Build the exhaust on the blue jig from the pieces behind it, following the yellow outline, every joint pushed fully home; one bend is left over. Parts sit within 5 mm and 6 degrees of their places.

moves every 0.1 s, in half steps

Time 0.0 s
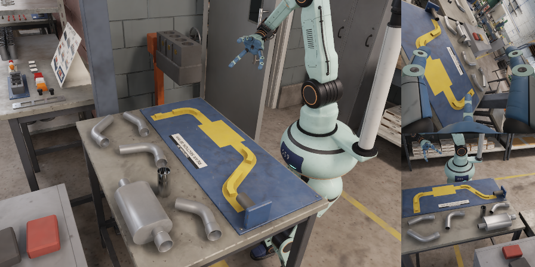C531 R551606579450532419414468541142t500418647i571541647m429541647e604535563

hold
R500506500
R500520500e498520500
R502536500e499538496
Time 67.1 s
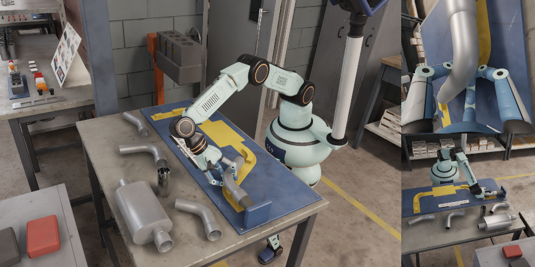C531 R533679467566574486431567528018t500470646i507507639m496509640e552599529

Rt500497500i505502501m495502501
Rt500490499i518508504m481508503
Rt500485500i528512507m474511505
Rt500491500i532513506m472511504
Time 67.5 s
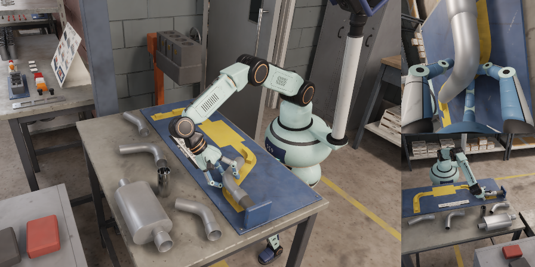C531 R533679467567573486432568528047t500459646i522514643m480517644e551600529

Rt500500501i516507503m480506502
Rt500505500i506504501m492501501
R500502500t500504500i502504502m500498501
Rm503497501
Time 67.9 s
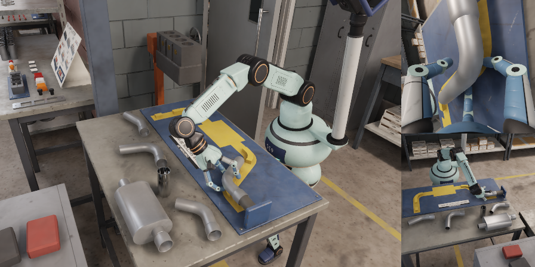C531 R533678467567573485432568528066t500460646i535518645m463522646e552600529

Ri502505502
Ri502505502
hold
R500500500499498504500i502506502
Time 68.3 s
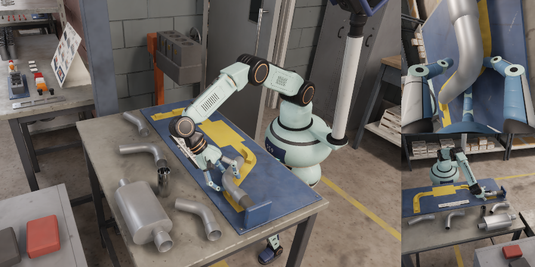C531 R533678467566573485432568528063t500460646i535518646m465520647e552599529

R498496502498496512500
R496492501499494518500i502507501
R492490501499494522500
R492488499498496524500i500500499
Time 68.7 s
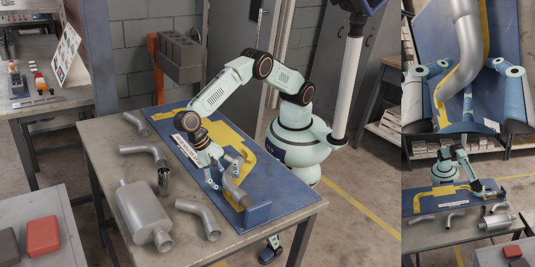C531 R532677467556582486422558524066t500460646i536524648m465520647e555594530

R494488499499496522500i499497499
R498492500500496514500i499496499
R498498500499498506500
hold
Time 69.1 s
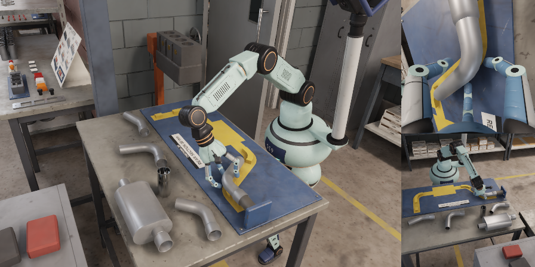C531 R531676467549586487417551521064t500460646i535521647m465520647e558589531

hold
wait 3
R500504500
hold
hold
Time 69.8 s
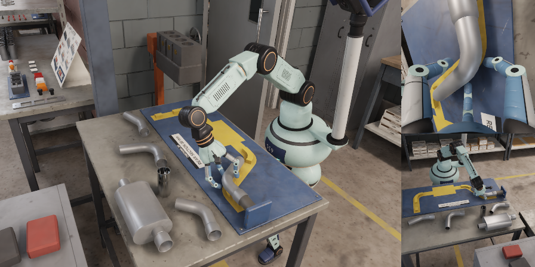C531 R531676467549586487417551521064t500460646i535520647m465520647e558589531

hold
R496500499501496504500t500505500i496497500m505497500
R492500499501494506500
R494500499t500505500i496498500m505497500
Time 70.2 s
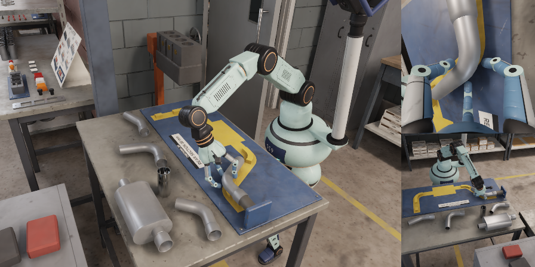C531 R530676467547587488415549519056t500464646i532518647m469517647e558589531

Rt500505500i495498500m505497500
Rt500499500i495498500m505497500
Rt500499500i496497500m505497500
Ri496497500m505497500
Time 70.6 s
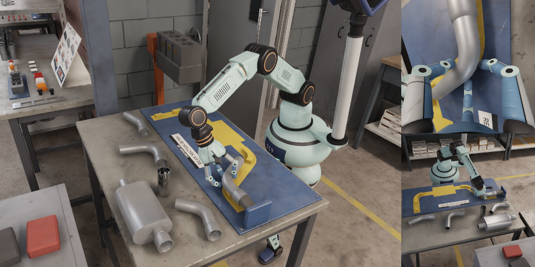C531 R530676467547587488415548519048t500464647i527516647m475514647e558590531

Ri496497500m505497500
Ri495498500m505497500
Ri495498500m501500500
Ri495497500m500500499
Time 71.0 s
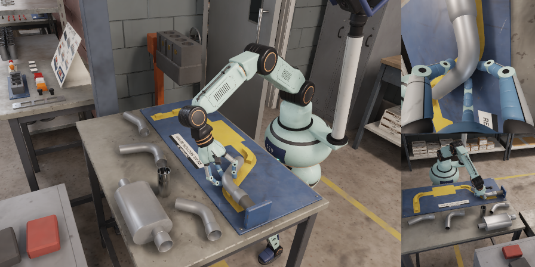C531 R530676467547587488415548519043t500464647i522514647m478513647e558590531

Rt500506499i494496498m508495497
Rt500518494i481488489m523486488
Rt500528488i470482479m533480478
Rt500531486i470480478m530479477
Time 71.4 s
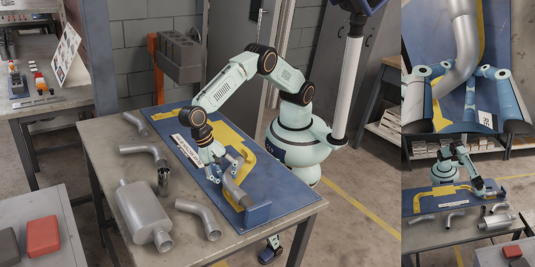C531 R530676467547587488415549519028t500466646i511512642m491512643e558590530

Rt500532485i482480485m519479483
Rt500531486i489480489m513478486
Ri490480489m512478487
R500502500502500500500i490479489m512477487
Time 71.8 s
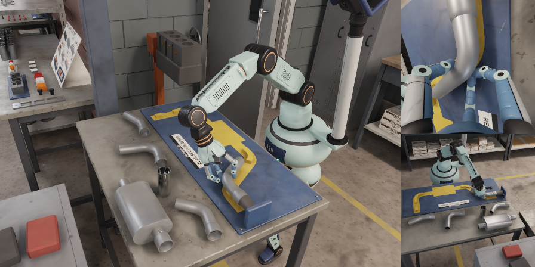C531 R530676467547587488415549520024t500465646i507511641m494511641e558590531

R504504501501502492500i491479490m511477487
R508506501502506484500
R508508499502506486500i492479490m509476488
R509504495499504492500t500532485i493479490
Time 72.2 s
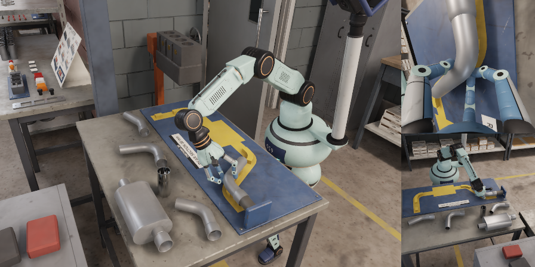C531 R531677467555583488420556523024t500464646i507510641m493510642e556593530

R509502493t500533485i494479491m508476488
R507502491500502498500i495479491
R507500491i496479492m507476489
R505500495i497478492m506476489
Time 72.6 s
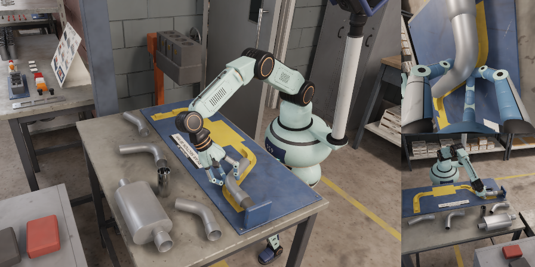C531 R532677465556582487422557525024t500464646i507510641m493510642e556594529

hold
Rt500534484i499478492m505475489
Ri500477493m504475490
R500500500
hold
R502500498
hold
R500500500i501477494
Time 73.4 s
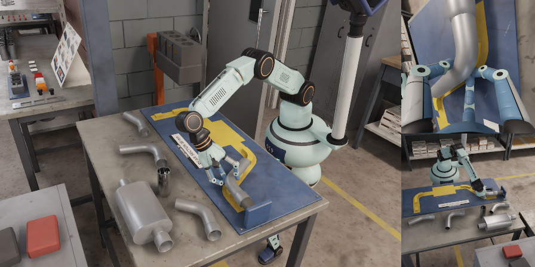C531 R532677465556582487422557525024t500463646i507509641m493509642e556594529

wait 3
R500500500500500500500
hold
hold
Rt500536483i502478494m503477491
hold
Rt500521493i499490497m504489495
Rt500502500i500499500m500499500
Rt500498500i502501500m498501500
Rt500496500i504501500m496501500
Rt500492500i514506502m486506502
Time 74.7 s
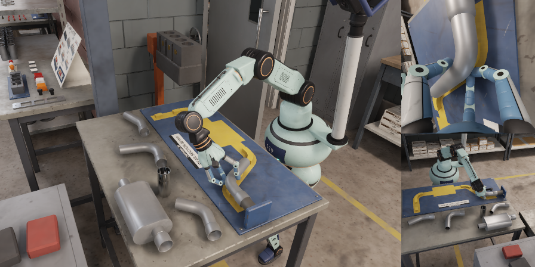C531 R532678465556582487422557525029t500459646i508510642m491510642e556594529

Rt500492500i524510504m476510503
Rt500498500i522508504m479508503
Rt500504500i513504502m488504502
Rt500508500i505501501
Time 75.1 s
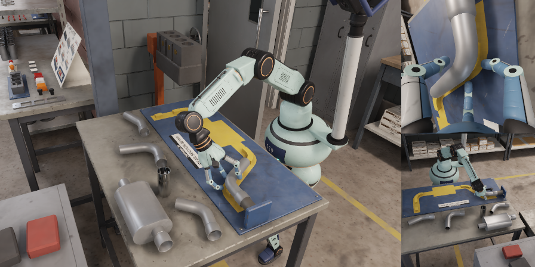C531 R532678465556582487422557525062t500454646i530518646m470518645e556594529

Rt500507500
hold
hold
Rt500502500m499500500
R494490499t500489500i510506500m489506500
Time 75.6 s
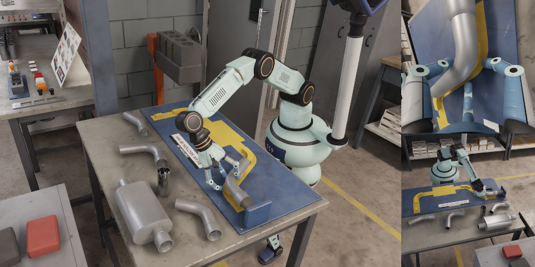C531 R532677465556582487422557525060t500461647i533519646m468519646e556594529

R484466500498502502500t500483499i513508500m486508500
R476450498492508501500t500486499
R479446493482522499500t500495500i506503500
R484452487475536494500t500501500m498501500
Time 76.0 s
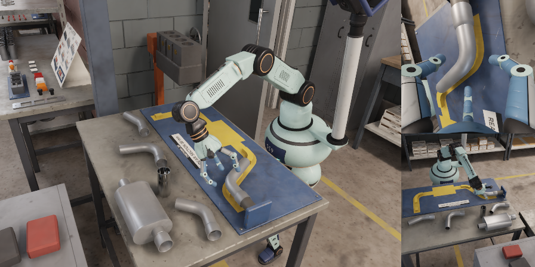C531 R528668464554581477424559527090t500445646i545526646m455526646e556589533

R490460488469548489500
R496470489470554485500t500501500
R497472490474558486500
R498474488476562486500
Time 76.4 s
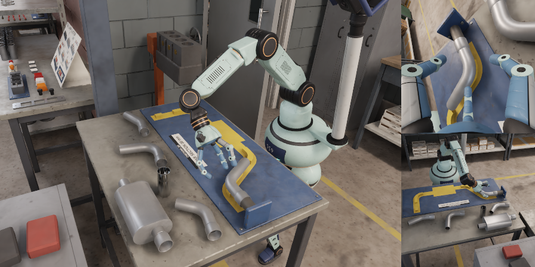C531 R526661461547570445440570538090t500447646i546526646m454526646e560578543

R502474486480564487500
R502474484484564487500
R503472480486564488500
R502472476490564488500
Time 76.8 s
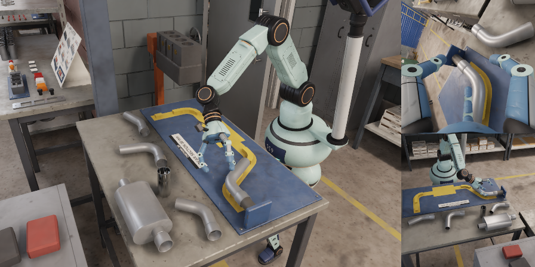C531 R526655456516555418473582550090t500447646i546526646m454526646e570567550

R500474472492566489500
R501480466496566485500
R498492461501564482500
R496508461507560479500
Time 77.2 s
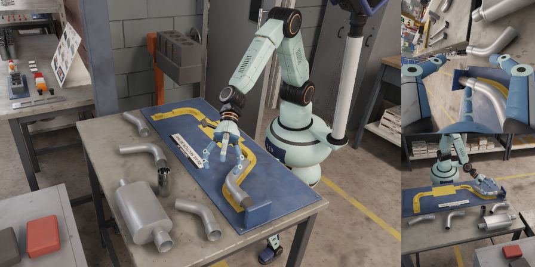C531 R524651449480554418509584553090t500447646i546526646m454526646e580561551

R493524465515554480500
R491536466526546486500
R493548467539538494500
R491548468540536492500
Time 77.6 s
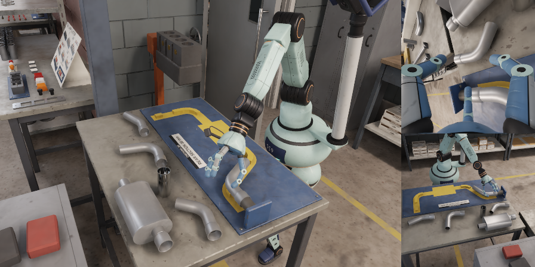C531 R522659444461571441537571560090t500447646i546526646m454526646e582564542

R488542472525540479500
R487542476512536475500
R485546478505524482500
R486538482501514490500
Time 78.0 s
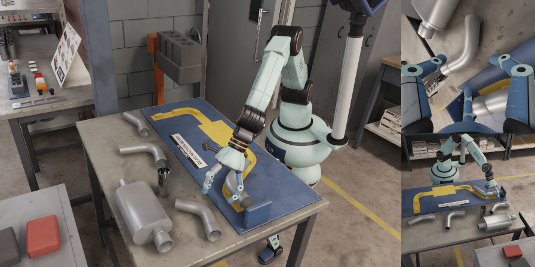C531 R520670439461583461561555556090t500447646i546526646m454526646e578573530

R493518491
R498504498
hold
hold
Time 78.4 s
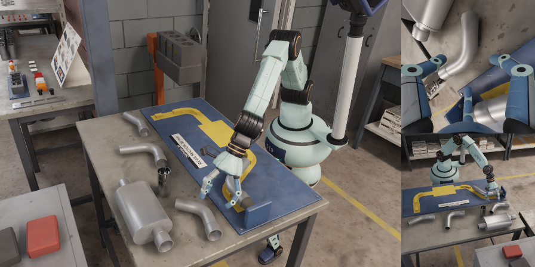C531 R519672438461584462564554555090t500447646i546526646m454526646e577575528

R493512495t500505500i495498500m505497500
R487524490502498500500
R484532486t500505500i496498500
R484534486502498500500t500505500i496497500m504498500
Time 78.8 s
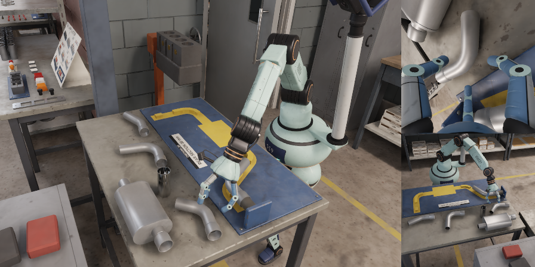C531 R516677436461584463563554556081t500452646i542525646m458524646e575579525

R486532486t500505500i496497500m504498500
R486530488t500505500i496497500m504498500
R489524490t500505500i496498500m504498500
R491520493t500505500i495499500m504498500
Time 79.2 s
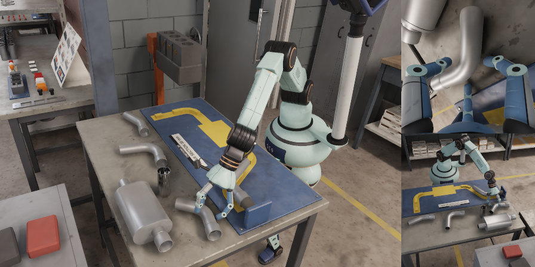C531 R514682433461584463563554557068t500458646i537518646m463520646e573584522

R493520495t500504500i495500501m504499500
Rt500504500i496501501m504500501
Rt500504500i500504501m504501501
Rt500504500m504501501
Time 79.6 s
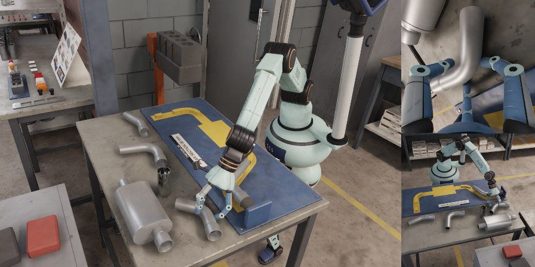C531 R513682433461584463563554557057t500463646i533514645m466516646e573585522

Rt500504500i501505502m505501501
Rt500504500
Rt500504500m505501501
Rt500504500m505501501
Rt500501500i499504502m502502500
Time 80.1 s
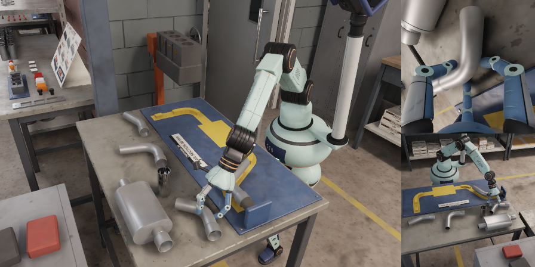C531 R513682433461584463563554557050t500469647i533514645m471514646e573585521

Rt500511496i485496497m515495495
Rt500522490i471488489m528487486
Rt500529486i464484482m534482480
Rt500530486i474483486m526481484
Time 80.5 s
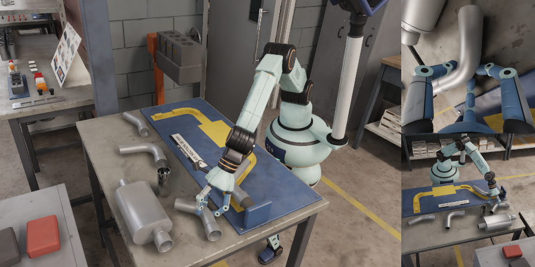C531 R513683433461584463562554556030t500469646i513515640m490515640e573585521

R500508500500500498500i486480490m514479489
Rt500529486i496479494m506478492
Ri497479494m505477492
Rt500530486i498478494m504477492
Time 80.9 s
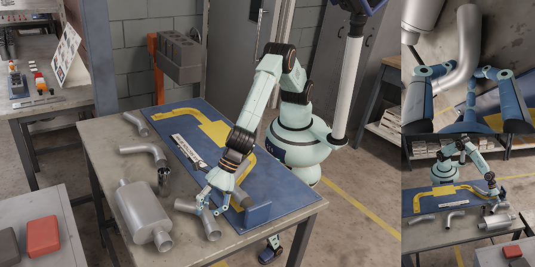C531 R513683433461584462563554556028t500468646i510514640m491514640e573585521

Ri499478495m502477493
Ri501478494m501477493
hold
R498502500t500532485i502478495m499476494
R500478502i504477495m498476494
R503450507
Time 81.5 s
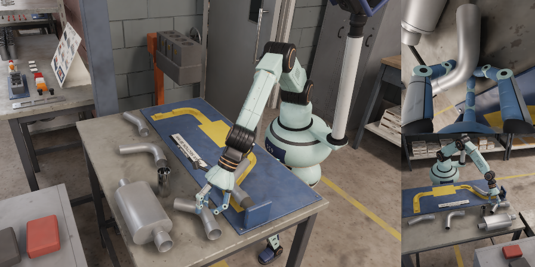C531 R513680433462585463563553557028t500467646i511513641m490513641e573584522

R515430520500502500500i505476495m497475494
R528430541502506500500
R540444560502512498500
R548460574504516499500
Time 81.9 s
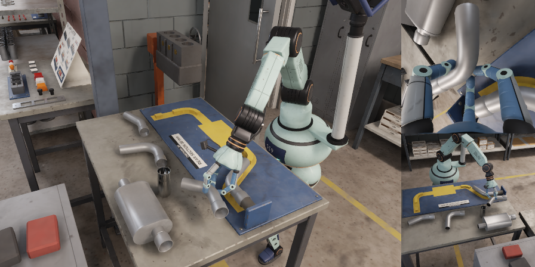C531 R520668444460585466567552553029t500467646i513512642m489512642e578573531

R555466579504520499500
R559470583506524499500
R556474585507526497500
R556476585507526497500
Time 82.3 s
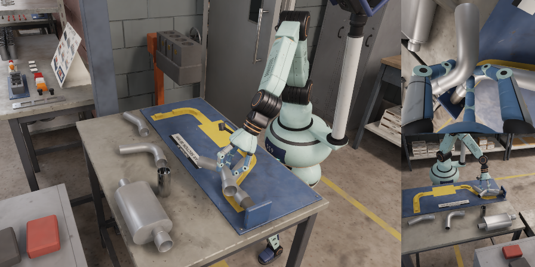C531 R531661462456587477576550542029t500467646i513512642m489512642e587562543

R558476585507526497500
R558476585508526499500
R558476585508526499500
R556478585507526497500
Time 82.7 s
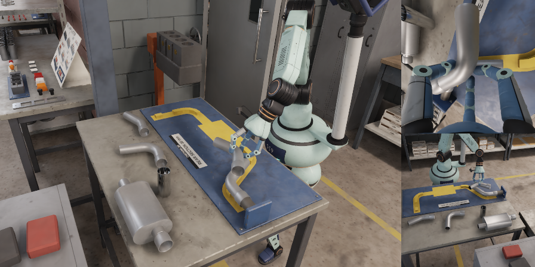C531 R544656481453588490583548529029t500467646i513512642m489512642e595555555

R556480587507526497500
R556482585507526497500
R558488587507526497500t500533484m497476494
R558496587508524497500
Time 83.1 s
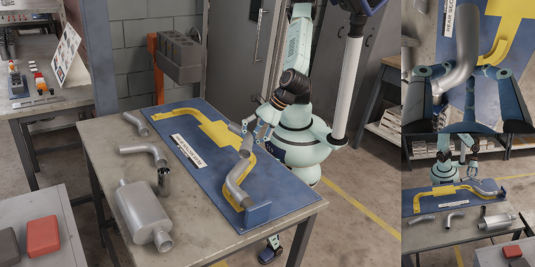C531 R556653500454589502588546515029t500467646i513512642m489512642e600550569

R555510583508522497500
R551528576506522499500
R542550561504516499500
R528566543504510499500
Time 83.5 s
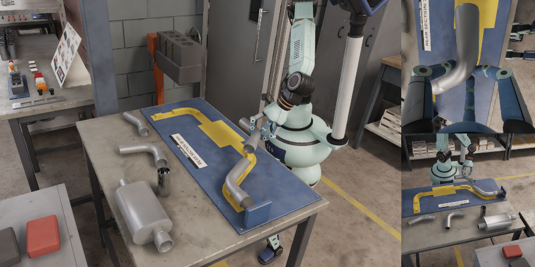C531 R566661516455589511589545504029t500467646i513512642m489512642e602549575

R513568520502506498500
R502556500
R499532496
hold
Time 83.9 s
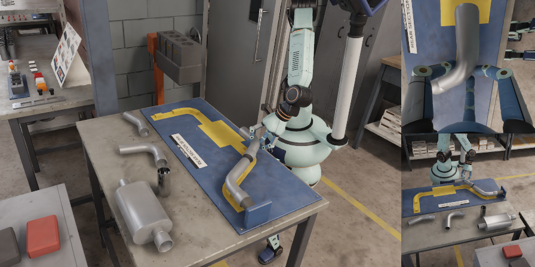C531 R566671516456589512590544503029t500467646i513512642m489512642e600551567

hold
Rt500534483
hold
R499500494502504500500
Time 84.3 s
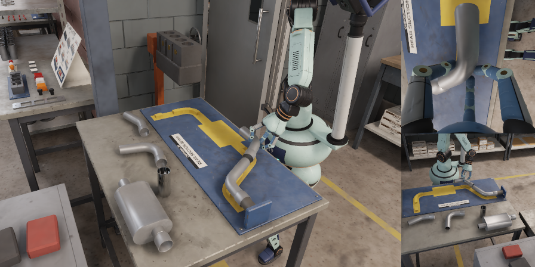C531 R566671517456589512590544503029t500467646i513512642m489512642e600551567

R499500490502508500500
R500498486502510500500
R502498488502508498500
R499500492
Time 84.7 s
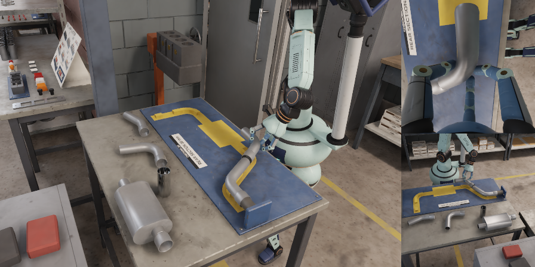C531 R566671514458589517590543498029t500467646i513512642m489512642e599552563

R497504493
R497506493
R497508495498500502500
R497508495495500503500
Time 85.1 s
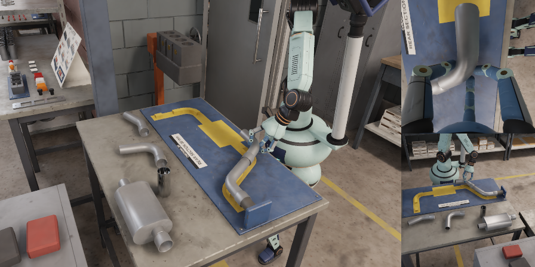C531 R565673513457589516590544498029t500467646i513512642m489512642e599552561

R497506495493500505500
R497504493493500505500
R497504493493500505500
R495504493493500503500
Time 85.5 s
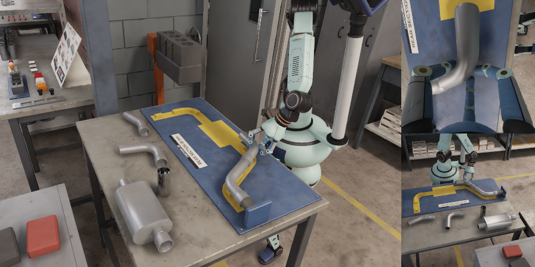C531 R564674511454588511588546495029t500467646i513512642m489512642e598552560

R495504491493500503500
R495504491495502503500
R495502491495502503500t500534482i504478494m497477494
R493500491
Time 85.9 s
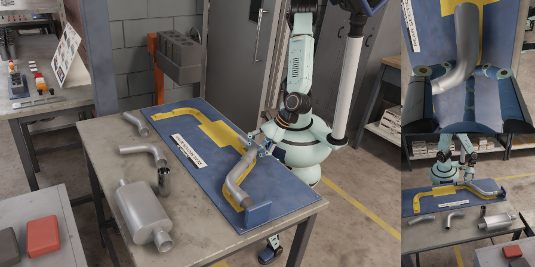C531 R563675509453588508588548493029t500467646i514512642m489512642e598553559

R493500491498500502500
R495502491496500501500
R495502491
R495500495498500500500
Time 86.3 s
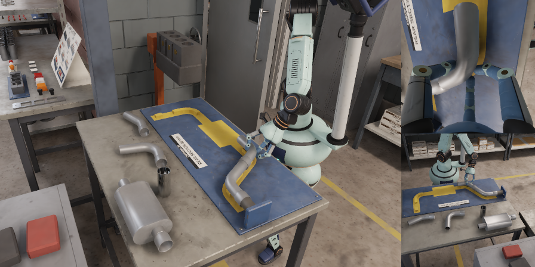C531 R562676507453588507587548492030t500467645i515512642m488512642e598553558

hold
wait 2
R500500498t500518494i498492498m501490498
Rt500501500i500499500m501500500
Rt500498500i502501500m498501500
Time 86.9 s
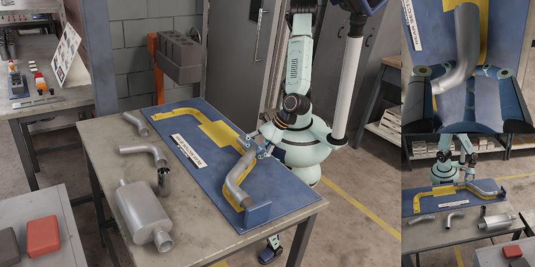C531 R562676507453588506588548491031t500467646i514513642m489513643e598553558

Rt500496500i504501500m496501500
R500500500t500494500i512505502m485506502
Rt500493500i517506503m480507503
Rt500498500i513504503m484504503
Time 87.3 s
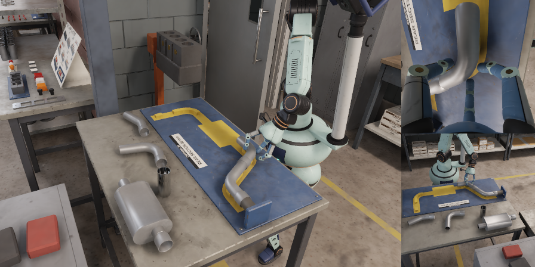C531 R562676507453588506587548492045t500461646i522516644m480517644e598553558

Rt500503501
Ri503500501
hold
hold
hold
